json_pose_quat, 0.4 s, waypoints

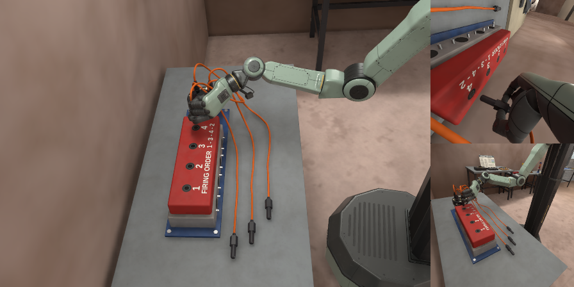R 836 138 1030, 93 -1 -38, 0 100 -2, 7, tips 24 37 129, 25 72 130, 8 54 75, -14 52 67. Camera 407 1102 1969, 23 -64 -73, -97 -24 -9
{"arm": {"position": [0.836, 0.138, 1.030], "rotation": [0.558, -0.004, 0.830, -0.008], "gripper": 0.007, "thumb": [0.024, 0.037, 0.129], "index": [0.025, 0.072, 0.130], "middle": [0.008, 0.054, 0.075], "ring": [-0.014, 0.052, 0.067]}}

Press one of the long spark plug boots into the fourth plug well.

{"arm": {"position": [0.837, 0.136, 1.018], "rotation": [0.548, -0.012, 0.836, -0.020], "gripper": 0.000, "thumb": [0.025, 0.049, 0.123], "index": [0.026, 0.062, 0.125]}}
